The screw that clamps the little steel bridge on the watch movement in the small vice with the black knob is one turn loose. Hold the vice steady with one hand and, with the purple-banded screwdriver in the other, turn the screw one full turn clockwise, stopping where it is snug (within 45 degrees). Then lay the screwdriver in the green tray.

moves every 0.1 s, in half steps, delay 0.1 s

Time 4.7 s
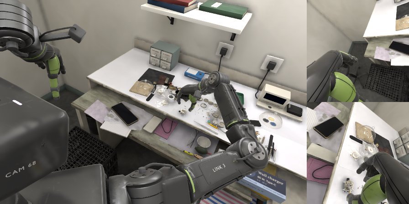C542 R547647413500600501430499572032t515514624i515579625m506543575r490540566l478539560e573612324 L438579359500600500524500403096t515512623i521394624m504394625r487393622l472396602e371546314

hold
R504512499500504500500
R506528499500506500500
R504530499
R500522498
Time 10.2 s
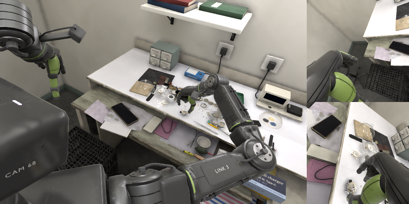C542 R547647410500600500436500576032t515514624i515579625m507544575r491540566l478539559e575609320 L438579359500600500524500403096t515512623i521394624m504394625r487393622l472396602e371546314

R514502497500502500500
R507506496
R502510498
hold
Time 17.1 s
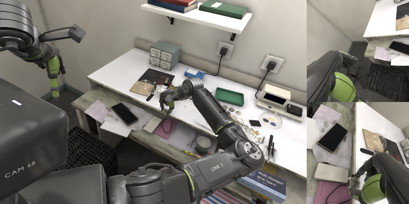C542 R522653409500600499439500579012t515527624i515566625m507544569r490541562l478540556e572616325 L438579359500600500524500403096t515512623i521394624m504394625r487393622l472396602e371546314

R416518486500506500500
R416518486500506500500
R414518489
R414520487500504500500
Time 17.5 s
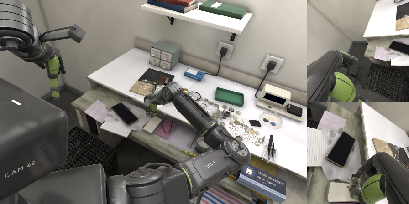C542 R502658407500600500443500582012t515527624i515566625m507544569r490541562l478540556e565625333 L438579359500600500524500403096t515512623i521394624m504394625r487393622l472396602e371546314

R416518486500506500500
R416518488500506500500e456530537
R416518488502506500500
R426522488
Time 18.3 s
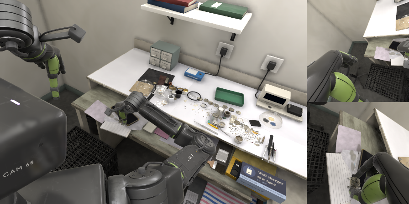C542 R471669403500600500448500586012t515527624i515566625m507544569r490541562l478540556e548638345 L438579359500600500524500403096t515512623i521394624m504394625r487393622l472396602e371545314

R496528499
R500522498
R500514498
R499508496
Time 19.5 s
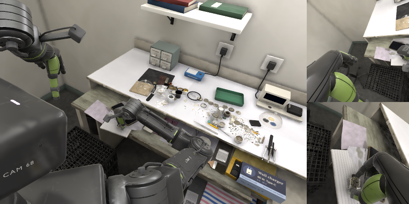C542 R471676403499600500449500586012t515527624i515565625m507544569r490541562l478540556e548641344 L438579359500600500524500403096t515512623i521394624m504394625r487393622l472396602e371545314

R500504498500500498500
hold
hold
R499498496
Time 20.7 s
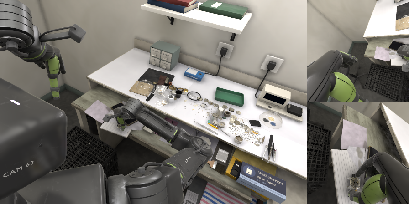C542 R471676403500600500449500586023t515521624i515573625m507544570r490541563l478540557e548641344 L438579359500600500524500403096t515512623i521394624m504394625r487393622l472396602e371545314

Rr500500502
hold
R498494498m500500501r500500501
R498486498
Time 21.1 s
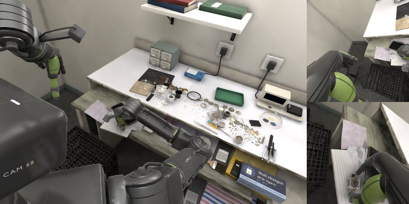C542 R471676403500600500449500586026t515519624i515576625m506544573r490541565l479539559e548641344 L438579359500600500524500403096t515512623i521394624m504394625r487393622l472396602e371545314

R500476498
R500466498r500500501
R500456498
R498446498
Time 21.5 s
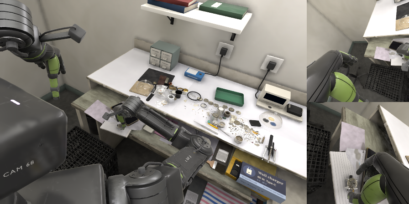C542 R471671403500600500449500586026t515518624i515576625m506543574r490540566l479539559e548639345 L438579359500600500524500403096t515512623i521394624m504394625r487393622l472396602e371545314

R497444496
R497464496
hold
R500498498
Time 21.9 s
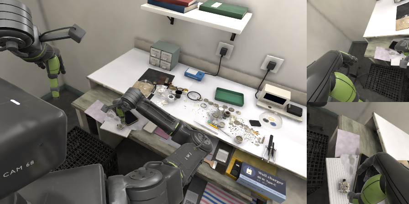C542 R471662403500600500449500586026t515518624i515576625m506543574r490540566l479539559e547636347 L438579359500600500524500403096t515512623i521394624m504394625r487393622l472396602e371545314

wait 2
Rt500497501i499504501
Rt500488501i499514501
Rt500478500i500523499
Rt501477499i501523498
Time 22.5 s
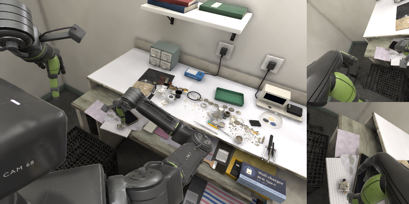C542 R471662403500600500449500586034t515514625i514582627m506543574r490540566l479539559e547636347 L438579359500600500524500403096t515512623i521394624m504394625r487393622l472396602e371545314

Rt500482497i501515497
hold
Rt500496499
hold
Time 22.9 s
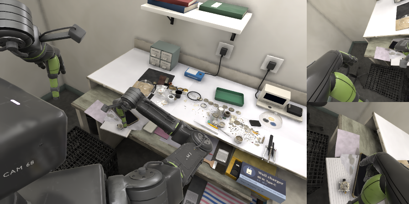C542 R471662403500600500449500586070t515489623i515605624m506544574r490540566l479539559e547636347 L438579359500600500524500403096t515512623i521394624m504394625r487393622l472396602e371545314

hold
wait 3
Lm500503500
Li498500500m500520498r500513502l500503502
Li496500500m500547483r500540494l502524507
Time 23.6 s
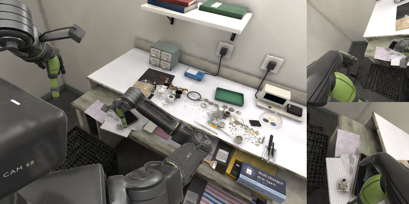C542 R471662403500600500449500586072t515488623i515605623m506544574r490540566l479539559e547636347 L438579359500600500524500403096t515512623i521394624m504401625r487397622l472396603e371545314

Li495500500m502554459r502560468l506556494
Lm503537455r503549450l507559464
Li498500500m502513470r502522455l504535454
Lr501504477l501506469
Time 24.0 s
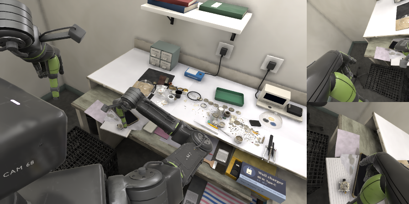C542 R471662403500600500449500586072t515488623i515605623m506544574r490540566l479539559e547636347 L438579359500600500524500403071t515512623i516396624m506456581r490460581l479461582e371545314

Lm500500496l500499487
Lr500500498l500499496
Lr500499499
Ll501500499
Ll501500499
hold
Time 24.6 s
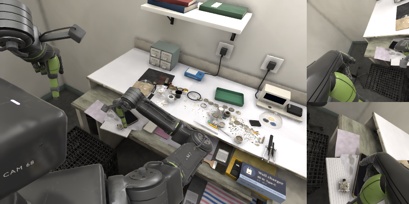C542 R471662403500600500449500586072t515488623i515605623m506544574r490540566l479539559e547636347 L438579359500600500524500403072t515512623i515394624m506456574r490460566l479461560e371545314

L499500496500500498500
L503504493497500495500
L508508490492498489500
L514510487489498484500e496506503
L519512484484496479500e495506503
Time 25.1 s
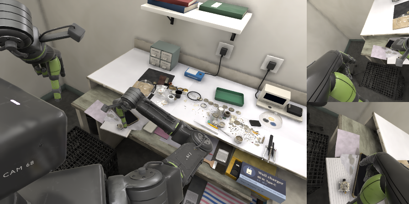C542 R471662403500600500449500586072t515488623i515605623m506544574r490540566l479539559e547636347 L440581357506600496525494403072t515512623i515394624m506456574r490460566l479461560e370546315

L522514479481494475500e491508506
L527514474476492470500e487512509
L531512471473492465500e486516511
L536508468468488462500e486518511
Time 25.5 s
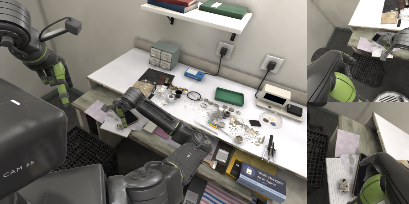C542 R471662403500600500449500586072t515488623i515605623m506544574r490540566l479539559e547636347 L448584352530593478526470408072t515512623i515394624m506456574r490460566l479461560e368549317

L540502464461486459500e484520511
L541494461456482456500e482522512
L543484461452478453500e480524512
L544474463445476450500e480526512
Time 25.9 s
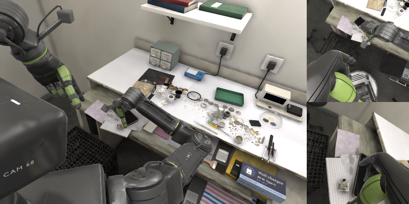C542 R471662403500600500449500586072t515488623i515605623m506544574r490540566l479539559e547636347 L457583344557572460523440423072t515512623i515394624m506456574r490460566l479461560e365552318

L540462465439472449500e478530513
L535450473431470451500e478532513
L531438482425468452500e478532515
L524426495419466453500e476534513
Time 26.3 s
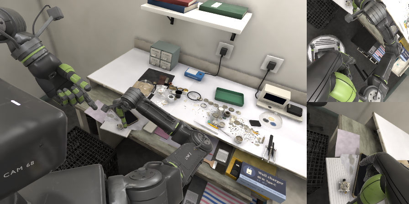C542 R471662403500600500449500586072t515488623i515605623m506544574r490540566l479539559e547636347 L468571338587517454503404472072t515512623i515394624m506456574r490460566l479461560e360559321

L514418507411466453500e476538513
L503414524405466454500e476540511
L490414543398466457500e475540509
L477418560392470458500e475542509
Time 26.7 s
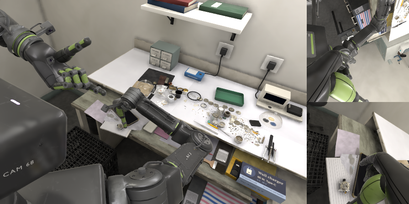C542 R471663403500600500449500586072t515488623i515605623m506544574r490540566l479539559e547636347 L470553342593469480475408529072t515512623i515394624m506456574r490460566l479461560e356565323

L466428576390474459500e475544509
L455440591384476460500e475546507
L445458601382480460500e476546505
L436478607380486461500e476546503
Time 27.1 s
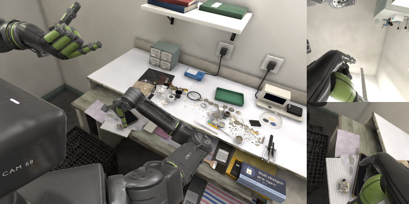C542 R471663403500600500449500586072t515488623i515605623m506544574r490540566l479539559e547636347 L460538366577452543443479579072t515512623i515394624m506456574r490460566l479461560e350575325

L432500607380492461500e478546502
L428520610377494457500e478548500
L427540606377496457500e479546498
L431558602379500457500e481544498
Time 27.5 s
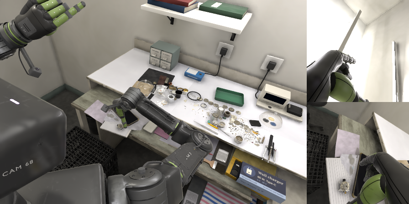C542 R471663403500600500449500586072t515488623i515605623m506544574r490540566l479539559e547636347 L445543392565489575447564555072t515512623i515394624m506456574r490460566l479461560e345584324

L436574596376502451500e488544502
L443590591371504448500e493546505
L451606583367506447500e500546508
L459610569369506445500
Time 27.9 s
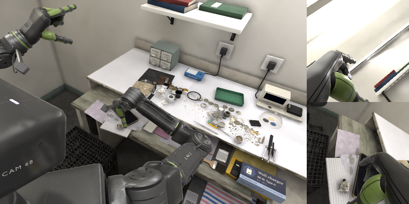C542 R471662403500600500449500586072t515488623i515605623m506544574r490540566l479539559e547636347 L434564411572533561479594473072t515512623i515394624m506456574r490460566l479461560e343593325

L470614553370506442500
R500496498 L478612535374506443500
L489602516381506446500
L496592501388506449500
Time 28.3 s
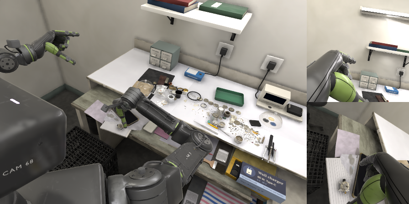C542 R471662403500600500449500586072t515488623i515605623m506544574r490540566l479539559e547636347 L430586418589540524504545411072t515512623i515394624m506456574r490460566l479461560e344600327

L500580490394506452500
L502568481404508456500
L503554475413508460500
L505544473422508465500
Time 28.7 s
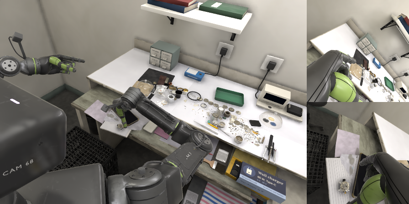C542 R471662403500600500449500586072t515488623i515605623m506544574r490540566l479539559e547636347 L431604414599510495499461408072t515512623i515394624m506456574r490460566l479461560e346608328

L505534473429510469500
L503526473437510472500
L501520475446510476500
L502516477455510480500
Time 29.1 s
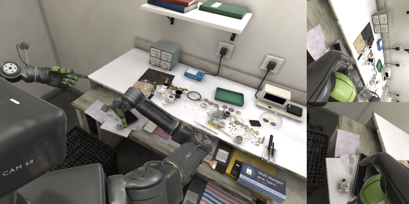C542 R471662403500600500449500586072t515488623i515605623m506544574r490540566l479539559e547636347 L432609408598484490481424437072t515512623i515394624m506456574r490460566l479461560e347613329

L500508480464508485500
L499504484473506489500
L498502488482504493500
L500500492489502496500
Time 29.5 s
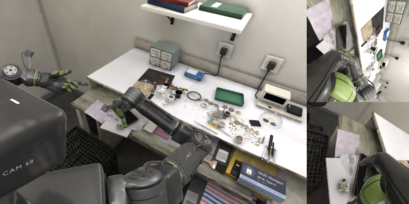C542 R471662403500600500449500586072t515488623i515605623m506544574r490540566l479539559e547636347 L432611405596473490472415456072t515512623i515394624m506456574r490460566l479461560e348615329

hold
hold
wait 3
L497498496
L497496495
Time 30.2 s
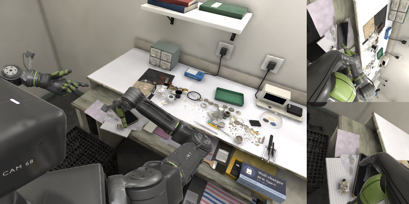C542 R471662403500600500449500586072t515488623i515605623m506544574r490540566l479539559e547636347 L432611405596473491471414458072t515512623i515394624m506456574r490460566l479461560e348615329

hold
hold
hold
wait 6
R537490493500484500500t500502501i500496502 Lt500498501i500502501
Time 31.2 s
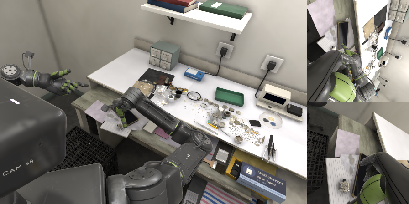C542 R471662403500600500449500586072t515488623i515605623m506544574r490540566l479539559e547636347 L432610405596473491471414458072t515512623i515394624m506456574r490460566l479461560e348615329

R577484487500468498500t500512501i500482498 Lt500488502i500511502
R593482484498462498500 Lt500488501i500512501
R593480484498462500500t500513501i500488492 Lt500488501i500510500
R591480486498462500500i501488485 Lt500493500i500506499
